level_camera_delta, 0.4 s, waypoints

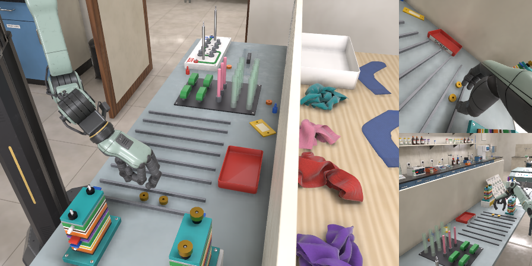R -175 644 665, 0 100 0, 97 0 -25, 46, tips 19 24 148, 31 88 150, 8 89 150, -13 49 79. Base. Camera 731, -1 59 81, 100 1 0

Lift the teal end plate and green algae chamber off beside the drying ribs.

R474412467500501500520t500490500i500510500m500510500r500500499 B500500500
